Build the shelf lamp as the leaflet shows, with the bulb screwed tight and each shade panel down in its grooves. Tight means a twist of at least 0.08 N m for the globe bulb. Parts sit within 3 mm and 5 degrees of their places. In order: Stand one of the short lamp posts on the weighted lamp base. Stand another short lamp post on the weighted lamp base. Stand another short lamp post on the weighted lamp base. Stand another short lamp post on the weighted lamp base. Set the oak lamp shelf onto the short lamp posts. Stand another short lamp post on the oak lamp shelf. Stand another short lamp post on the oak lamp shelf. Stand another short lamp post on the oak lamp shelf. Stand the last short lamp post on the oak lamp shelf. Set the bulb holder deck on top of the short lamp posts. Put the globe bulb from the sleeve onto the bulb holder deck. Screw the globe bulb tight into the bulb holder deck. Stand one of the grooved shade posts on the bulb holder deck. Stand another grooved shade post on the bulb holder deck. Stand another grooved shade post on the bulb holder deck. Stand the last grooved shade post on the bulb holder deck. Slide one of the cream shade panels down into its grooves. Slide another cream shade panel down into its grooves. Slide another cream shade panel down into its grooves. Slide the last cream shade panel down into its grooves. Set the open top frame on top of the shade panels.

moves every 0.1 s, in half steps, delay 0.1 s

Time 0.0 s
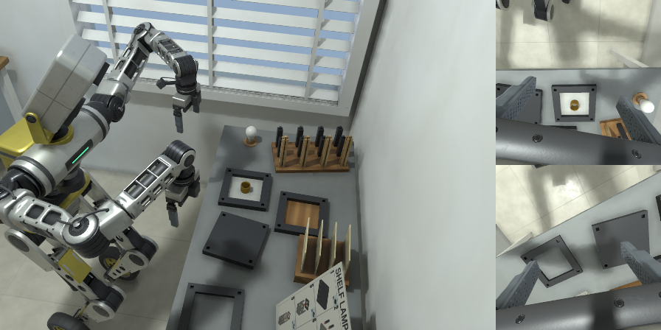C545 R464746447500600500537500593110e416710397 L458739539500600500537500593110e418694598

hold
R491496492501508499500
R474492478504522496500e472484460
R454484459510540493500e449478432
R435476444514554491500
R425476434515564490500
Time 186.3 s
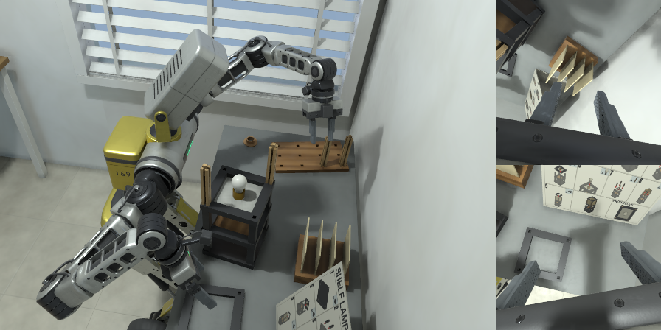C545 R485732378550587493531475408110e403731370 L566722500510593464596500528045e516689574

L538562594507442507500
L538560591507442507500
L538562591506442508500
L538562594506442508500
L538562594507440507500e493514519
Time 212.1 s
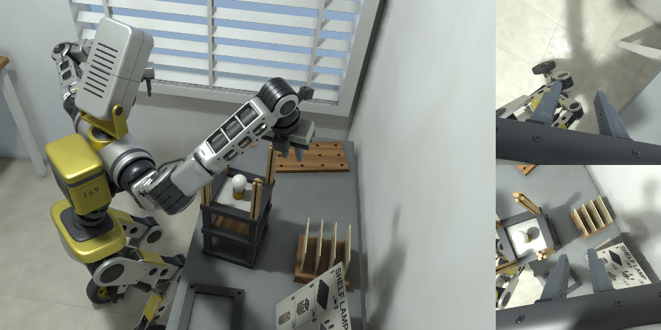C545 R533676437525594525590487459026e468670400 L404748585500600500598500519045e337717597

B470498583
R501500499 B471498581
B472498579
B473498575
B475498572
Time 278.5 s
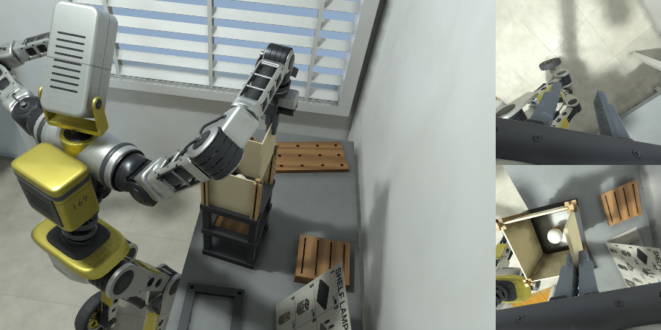C545 R522688466501600500595499468004e491649403 L372727556499600499590501544045e304695548

R500568500499500501509
R500568500
R500568500
R500568500
R500562500
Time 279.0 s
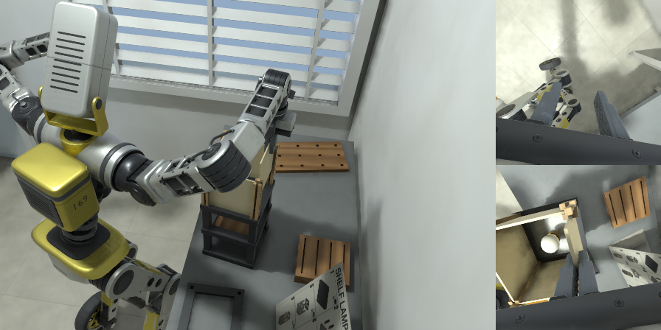C545 R522705466500600499595499468004e494654400 L372727556499600499590501544045e304695548

R500552500
R500538500
R501528499
R500520500
R500516500500500500518
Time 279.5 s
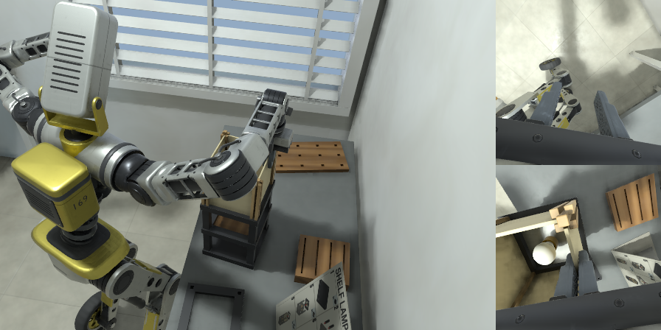C545 R522718466500600500595500468004e498658399 L372727556500600499590501544045e304695548

hold
hold
R500500500
hold
hold
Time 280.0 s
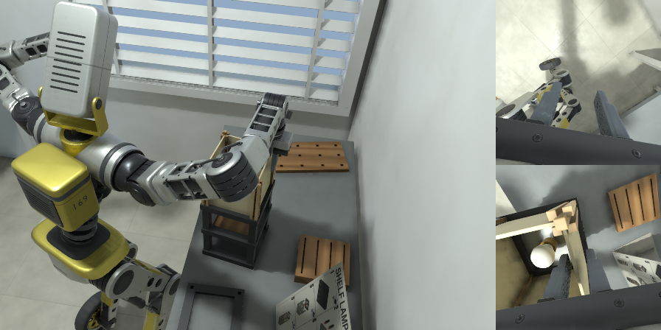C545 R522720466500600500595500468022e498658399 L372727556499600499590501544045e304695548

hold
R499482499
R499460499
R500444500
R497438497500504500505
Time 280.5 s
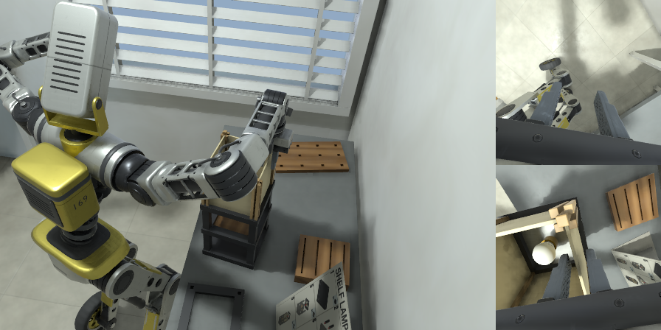C545 R522714466500600500595500468022e496656399 L372727556499600499590501544045e304695548

R482434475494520506500
R462434450490538513500
R446446432489554520500
R440466424486562523508e445486462
R437496418485566524500e444494455
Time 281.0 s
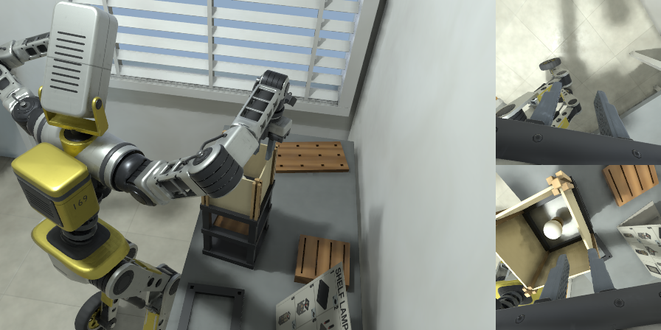C545 R514699455489599495580506441035e486651393 L372727556499600499590501544045e304695548

R436522420485566524507e450512445
R436542420485566524500e459534436
R438554422485564524505e456540436
R441562428485562524500e452542440
R446570435486556523506e452542446
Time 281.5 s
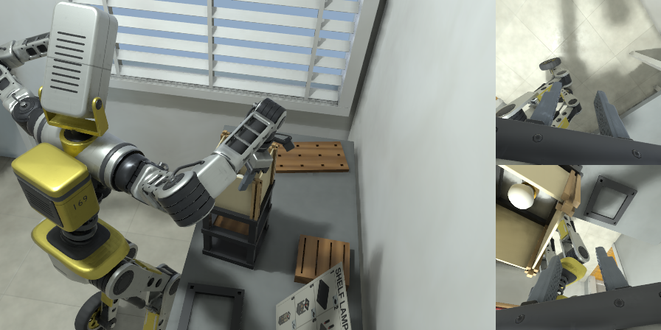C545 R498707434465594496531508405047e473659376 L372727556499600499590501544045e304695548

R455580443488548519500e459550450
R462590453491540516505e464540463
R472598465492530512500e474524478
R481602476493522507500
R490606488497512503500
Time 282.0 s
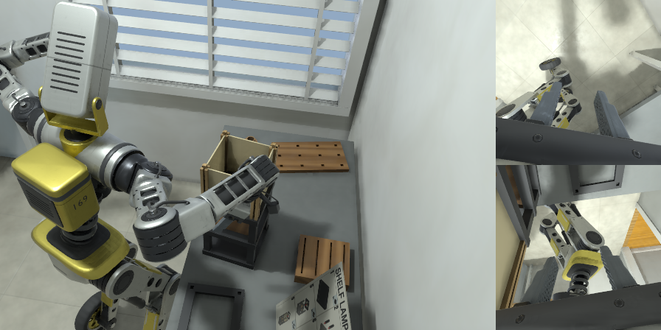C545 R487730421451587505493501400058e465668368 L372727556500600499590501544045e304695548

R497608494499504501500
R500608497
R500608500499500499505e552526506
R500608500e555532508
R503608500e560536513
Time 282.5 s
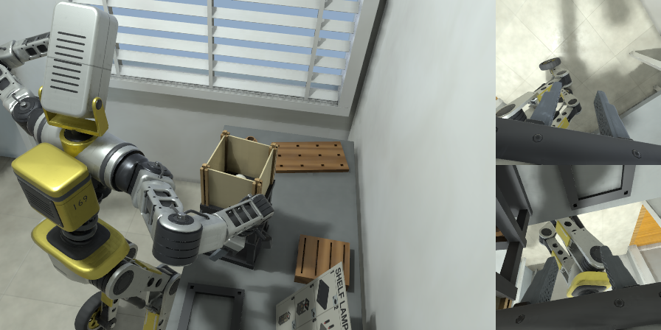C545 R487756420450586505489500401062e474672369 L372727556500600499590501544045e304695548

R503608500500500497497
R501606501
R501606499
R501602499
R503582500
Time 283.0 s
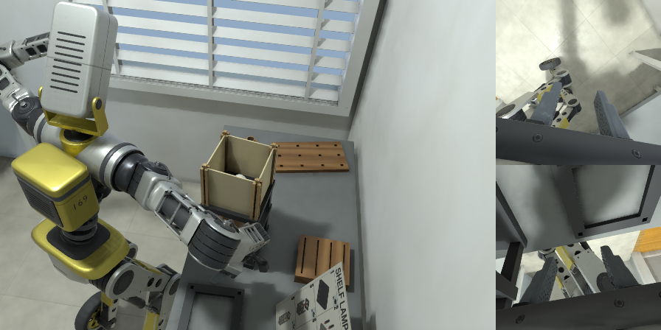C545 R487788420451587505489500401060e495686377 L372727556500600499590501544045e304695548

R501558501
R500530500
hold
hold
hold
